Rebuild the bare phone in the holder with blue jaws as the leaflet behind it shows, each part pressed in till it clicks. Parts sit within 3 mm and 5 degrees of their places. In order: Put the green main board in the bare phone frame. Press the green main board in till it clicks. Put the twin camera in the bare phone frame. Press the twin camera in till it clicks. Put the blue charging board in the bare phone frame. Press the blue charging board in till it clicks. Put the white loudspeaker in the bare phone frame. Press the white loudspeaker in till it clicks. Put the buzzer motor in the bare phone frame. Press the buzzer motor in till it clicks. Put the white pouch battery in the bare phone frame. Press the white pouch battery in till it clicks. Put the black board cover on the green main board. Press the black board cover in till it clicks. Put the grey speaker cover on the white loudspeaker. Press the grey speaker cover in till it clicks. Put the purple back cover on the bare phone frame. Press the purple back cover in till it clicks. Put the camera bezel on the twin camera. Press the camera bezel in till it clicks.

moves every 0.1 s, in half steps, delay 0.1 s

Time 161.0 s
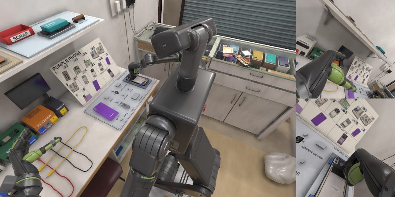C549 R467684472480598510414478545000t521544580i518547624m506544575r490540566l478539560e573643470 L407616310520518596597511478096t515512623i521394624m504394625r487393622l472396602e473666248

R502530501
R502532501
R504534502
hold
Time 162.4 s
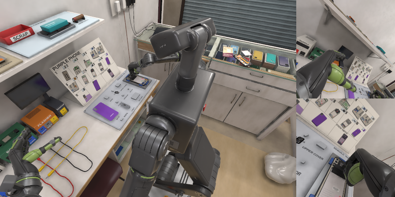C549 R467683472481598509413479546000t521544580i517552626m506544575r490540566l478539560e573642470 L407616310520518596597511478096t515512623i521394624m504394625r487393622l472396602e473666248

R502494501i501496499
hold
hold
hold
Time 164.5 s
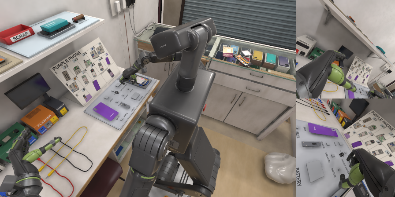C549 R462680439490599493404489475030t516516609i516577609m506544575r490540566l479539560e562644472 L407616310520518596597511478096t515512623i521394624m504394625r487393622l472396602e473666248

R484512395498432490500t500503499i500497499m500500497r500500498l500501498
R485514398500434491500i501495499m500500499r500500499l501500500
R487514403501438494500t501503499i501497499m500500501
R490514423503448495500i501497500r500500501l500500501
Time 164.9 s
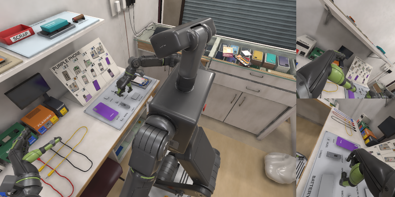C549 R459682417501600491428495431022t516521607i517573607m506544573r490540565l479539559e542651468 L407616310520518596597511478096t515512623i521394624m504394625r487393622l472396602e473666248

R494512445502464496500t500498500i500499500m500500501
R498506472501482498500t500501499i500496499m500500498r500501498l500500498
R504500493500494500500t500500499i500499500m500500499r500501500l501500500
R504498502t500503499i500497499m500500498r500500498l500500499
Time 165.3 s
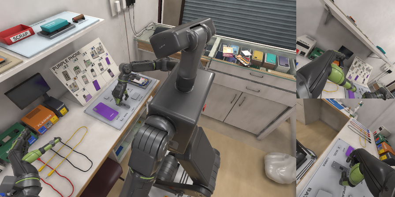C549 R458685404507600494450498413020t517522606i517570607m506544574r490540565l479539559e529654463 L407616310520518596597511478096t515512623i521394624m504394625r487393622l472396602e473666248

Rt500501501i500501501m500500501r500500501l500500501
R502500501t500501501
R510512498499498502500
R518524496i500501500
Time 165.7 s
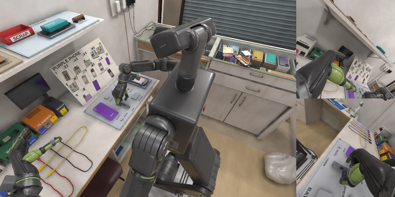C549 R458685404507600494450498413018t517524607i517569608m506544574r490540565l479539559e529654463 L407616310520518596597511478096t515512623i521394624m504394625r487393622l472396602e473666248

R515530497500498500500
R508526497
R505514498
hold
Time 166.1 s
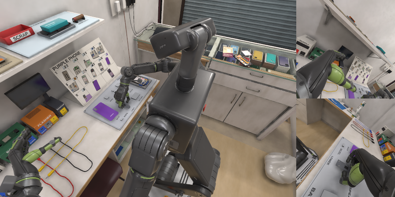C549 R460691403507600494452498413018t517524607i517570608m506544574r490541566l479539560e532656462 L407616310520518596597511478096t515512623i521394624m504394625r487393622l472396602e473666248

R502498501
hold
Rt501505500i500495500
hold
Ri501495500
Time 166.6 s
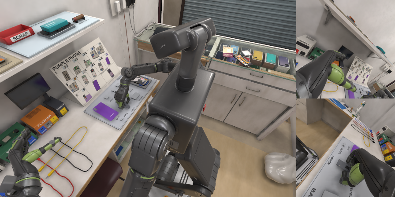C549 R460692403507600494452498413016t517525607i517569608m506544574r490541566l479539560e532657462 L407616310520518596597511478096t515512623i521394624m504394625r487393622l472396602e473666248

Ri500497500
Rt500501500i500498500
hold
Rt500499499i501498499m500500499r500500499l500500499
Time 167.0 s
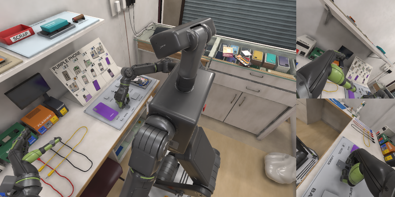C549 R460692403507600494452498413010t518529607i518564608m506544574r490541566l479539560e532657462 L407616310520518596597511478096t515512623i521394624m504394625r487393622l472396602e473666248

Rm500500498r500500498l500500498
Rt500500499i500498499m500500497
Rr500500498l501500498
Ri500498500
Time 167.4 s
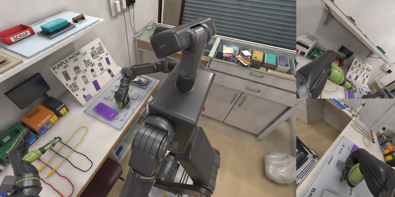C549 R460692403507600494452498413010t517528606i518563607m506544571r490540564l478539558e532657462 L407616310520518596597511478096t515512623i521394624m504394625r487393622l472396602e473666248

Rm500500499
hold
R502494501
R502490501
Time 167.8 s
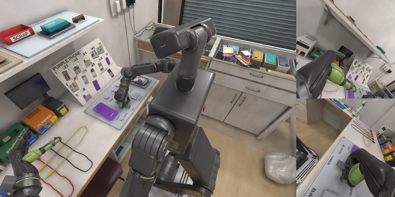C549 R460692403507600494452498413010t518529606i518563608m506544570r490540563l479539557e532657462 L407616310520518596597511478096t515512623i521394624m504394625r487393622l472396602e473666248

R502484501
R504480500
R504476500
R502478501
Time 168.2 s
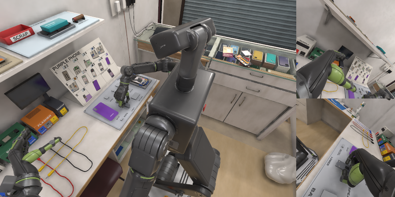C549 R460689403507600494452498413010t518529606i518563608m506544570r490540563l479539557e531656462 L407616310520518596597511478096t515512623i521394624m504394625r487393622l472396602e473666248

R502486501
Re498492504
hold
hold
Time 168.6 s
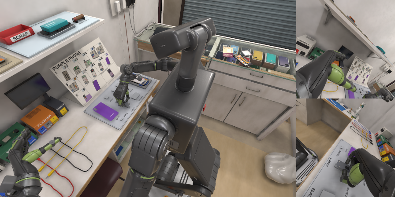C549 R460686403507600494452498413010t518529606i518563608m506544570r490540563l479539557e530654463 L407616310520518596597511478096t515512623i521394624m504394625r487393622l472396602e473666248

R515492523500518500500
R529486549500538500500
R541482568500554500500
R549482579500562500500
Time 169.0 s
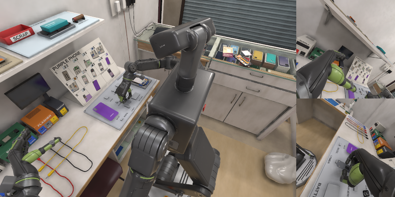C549 R464684410505600492436498423010t518529606i518563608m506544570r490540563l479539557e537652466 L407616310520518596597511478096t515512623i521394624m504394625r487393622l472396602e473666248

R551484585500568500500
R550488586498570499500
R551492585498568499500
R553494586500568500500
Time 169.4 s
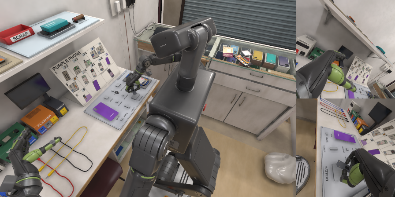C549 R474682428501599489407497464010t518529606i518563608m506544570r490540563l479539557e561644472 L407616310520518596597511478096t515512623i521394624m504394625r487393622l472396602e473666248

R551498585500570500500
R551502585498570499500
R550504582498568499500
R547506578500564500500
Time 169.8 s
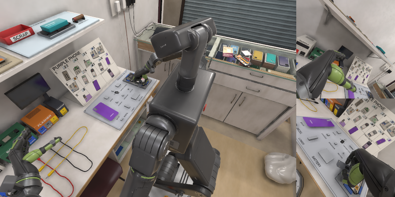C549 R485682446496599489401497515010t518529606i518563608m506544570r490540563l479539557e581628472 L407616310520518596597511478096t515512623i521394624m504394625r487393622l472396602e473666248

R538508562499552502500
R526508545499538502500
R515504523500520500500
hold
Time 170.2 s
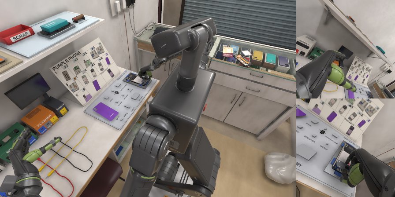C549 R491684458491599490412497547010t518529606i518563608m506544570r490540563l479539557e588616470 L407616310520518596597511478096t515512623i521394624m504394625r487393622l472396602e473666248

R500500500
hold
hold
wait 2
R500498500500502500500
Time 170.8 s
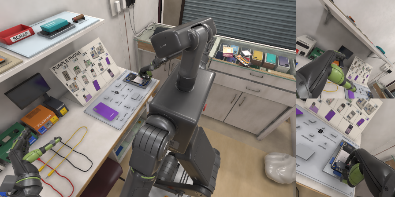C549 R492684458491599490412497548010t518529606i518563608m506544570r490540563l479539557e589615470 L407616310520518596597511478096t515512623i521394624m504394625r487393622l472396602e473666248

hold
hold
hold
R499510493497498501500
R498520486495496502500
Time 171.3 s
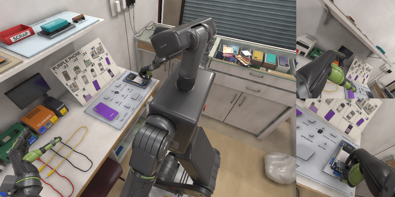C549 R491684458491599491413497549010t518529606i518563608m506544570r490540563l479539557e588615470 L407616310520518596597511478096t515512623i521394624m504394625r487393622l472396602e473666248

R497522487495496502500
R498518495
hold
hold
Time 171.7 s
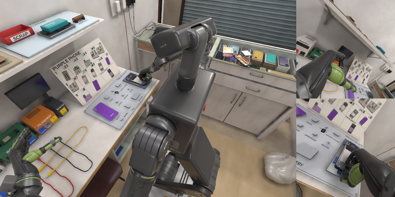C549 R491688456491599487412498547010t518529606i518563608m506544570r490540563l479539557e588618470 L407616310520518596597511478096t515512623i521394624m504394625r487393622l472396602e473666248

R502498501
hold
hold
Ri500499500
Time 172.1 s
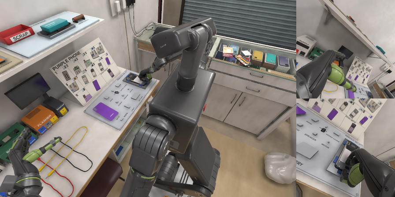C549 R491688456491599487412498547010t518529606i518563608m506544570r490540563l479539557e588618470 L407616310520518596597511478096t515512623i521394624m504394625r487393622l472396602e473666248

Rt500499500i500501500
Rt500496500i500503500
hold
Rt500499500i500504500m500500501r500500501l500500501
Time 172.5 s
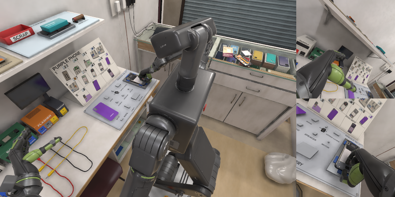C549 R491688456491599487412498547012t518527606i518564608m506544570r490540563l479539557e588618470 L407616310520518596597511478096t515512623i521394624m504394625r487393622l472396602e473666248

Rm500500502r500500502l500500502
Rm500500503
Ri499500500r500500502
R500494500m500500502l500500501
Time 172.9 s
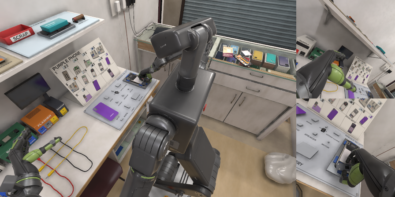C549 R491688456491599487412498547015t518526606i518568608m506543573r490540565l479539559e588618470 L407616310520518596597511478096t515512623i521394624m504394625r487393622l472396602e473666248

R500486500
R500476500
R501472498
R501472498
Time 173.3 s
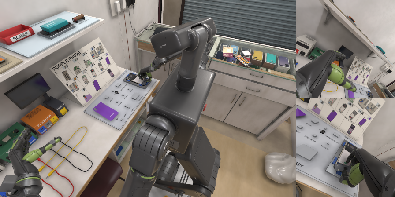C549 R491685456491599487412498547014t518526606i517567608m506543574r490540566l479539559e588617470 L407616310520518596597511478096t515512623i521394624m504394625r487393622l472396602e473666248

R500476500
R500486500
hold
hold
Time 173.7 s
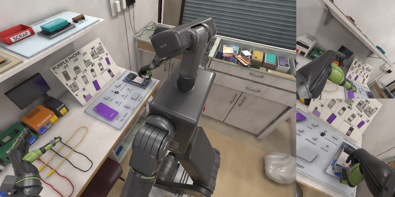C549 R491681456491599487412498547014t518526606i517567608m506543574r490540566l479539559e589614470 L407616310520518596597511478096t515512623i521394624m504394625r487393622l472396602e473666248

R502502501504490500500t500505501i501495500
R502508501508482497500
R502512501512476495500t500504500i501494500
R501514498513470496500t500502500i500495500
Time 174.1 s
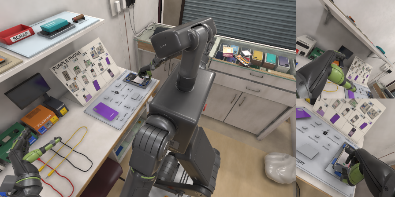C549 R491682456493599491408497539008t518530607i518563608m506543574r490540566l479539559e589614470 L407616310520518596597511478096t515512623i521394624m504394625r487393622l472396602e473666248

R501514498513470496500
R503516499511474497500t500502500
R502514501508482497500t500503500
R502510501505488498500
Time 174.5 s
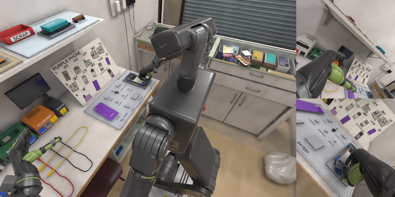C549 R491686457497600499402497519004t518533607i518559608m506543574r490540566l479539559e588616470 L407616310520518596597511478096t515512623i521394624m504394625r487393622l472396602e473666248

R501508498t500500499i500498499m500500499r500500499l500500499
R501508498t500501500i500499500m500500501r499500500l501500500
R502506501t500500499i500498499m500500499
R502504501m500500498r500500499l500500499
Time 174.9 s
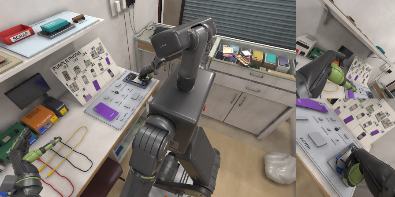C549 R492688456497600501401497515002t518534606i518558608m506543574r490540565l479539559e588618470 L407616310520518596597511478096t515512623i521394624m504394625r487393622l472396602e473666248

R500502500500500500500t500501500i500501500m500500501r500500501l500500501
Ri500501500r500500501l500500501
R500500500500506500500r500500501
R500500500500516500500i500501501
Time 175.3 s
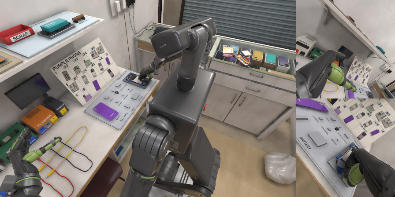C549 R492688457497600501401497515001t518535606i518558607m506543574r490540566l479539560e588618470 L407616310520518596597511478096t515512623i521394624m504394625r487393622l472396602e473666248

R500500500500522500500
R500500500500526500500
R499500502500526500500i499501501
R499500502500526500500
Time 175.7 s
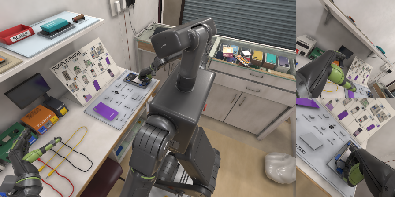C549 R491688456497600501405497532000t517535606i519558608m506543575r490540566l479539560e587620470 L407616310520518596597511478096t515512623i521394624m504394625r487393622l472396602e473666248

R500500500500524500500
R502500501500518500500
R502500501501510498500
hold
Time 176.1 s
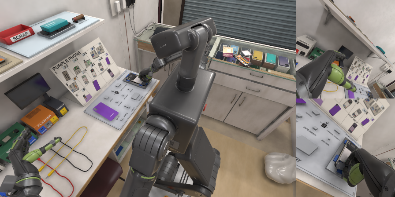C549 R491688457497600501411497546001t517535606i518559608m506543575r490540566l479539560e585624471 L407616310520518596597511478096t515512623i521394624m504394625r487393622l472396602e473666248

R501502498500500500500
hold
hold
R500498500
R500496500
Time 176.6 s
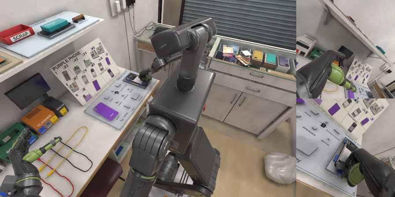C549 R491688457497600501412497547001t517535606i518559608m506543575r490540566l479539560e585625471 L407616310520518596597511478096t515512623i521394624m504394625r487393622l472396602e473666248

R500494500
R502490501
R504488505
R505490507i500499499
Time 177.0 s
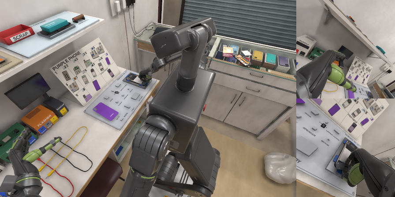C549 R491687457498600501412497547001t517535606i518559608m506543575r490540566l479539560e585624471 L407616310520518596597511478096t515512623i521394624m504394625r487393622l472396602e473666248

R502494505
R501496503
hold
hold
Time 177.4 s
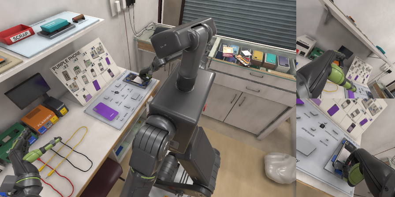C549 R492686458498600501411497546001t517535606i518559608m506543575r490540566l479539560e586622471 L407616310520518596597511478096t515512623i521394624m504394625r487393622l472396602e473666248

R501500503t500494500i499506500
R503500508t499486500i498514500
R503500511t499488500
R503502511t499492500
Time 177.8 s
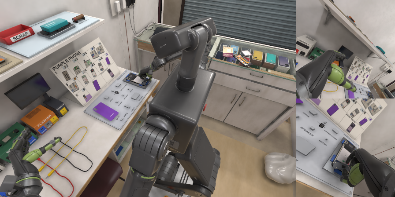C549 R492686458498600501412497547010t517529606i517565608m506543575r490540566l479539560e586622470 L407616310520518596597511478096t515512623i521394624m504394625r487393622l472396602e473666248

R503502513
R504502513
R504500513
R503502511
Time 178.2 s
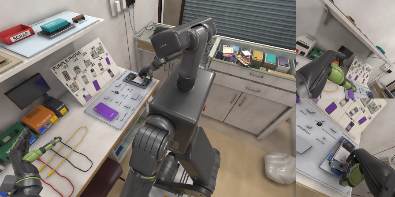C549 R493687461498600501412497547022t516521606i517573608m506543575r490540566l479539560e587620470 L407616310520518596597511478096t515512623i521394624m504394625r487393622l472396602e473666248

R502504505
R502506501
R501506498
R501506498
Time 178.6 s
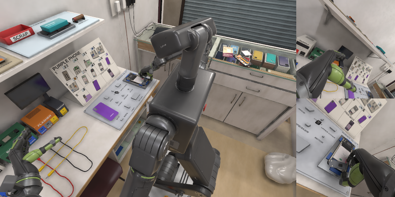C549 R493688463498600501411497546022t516521606i517573608m506543575r490540566l479539560e587619470 L407616310520518596597511478096t515512623i521394624m504394625r487393622l472396602e473666248

R503504499
hold
R505500498
R506498496
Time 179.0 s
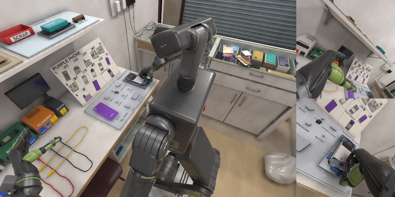C549 R493689462498600501412497547022t516521606i517573608m506543575r490540566l479539560e587620470 L407616310520518596597511478096t515512623i521394624m504394625r487393622l472396602e473666248

R506498496
R506498496
R506498496
R506498496
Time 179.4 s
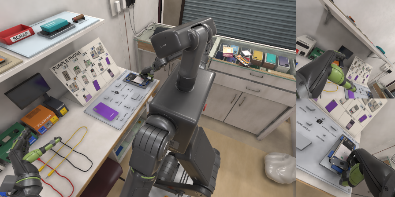C549 R495689462498600501412497547022t516521606i517573608m506543575r490540566l479539560e588618470 L407616310520518596597511478096t515512623i521394624m504394625r487393622l472396602e473666248

hold
R504498497
hold
hold
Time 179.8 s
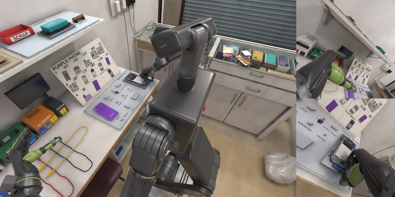C549 R496689461498600501412497547022t516521606i517573608m506543575r490540566l479539560e588617470 L407616310520518596597511478096t515512623i521394624m504394625r487393622l472396602e473666248

R502500501
hold
hold
hold
R503498499
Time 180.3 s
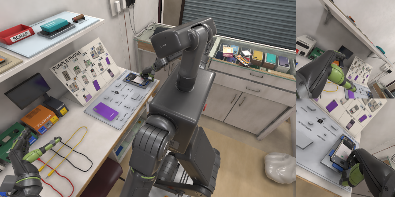C549 R496689461498600501412497547022t516521606i517573608m506543575r490540566l479539560e588617470 L407616310520518596597511478096t515512623i521394624m504394625r487393622l472396602e473666248

R504498497
hold
hold
hold
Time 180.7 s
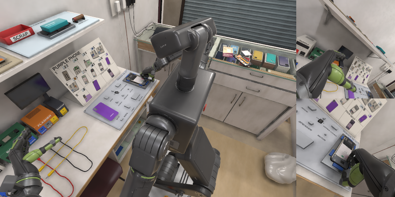C549 R496689461498600501412497547022t516521606i517573608m506543575r490540566l479539560e588616470 L407616310520518596597511478096t515512623i521394624m504394625r487393622l472396602e473666248

R499500502
R494498504
R494492504
R495486502
R493478496
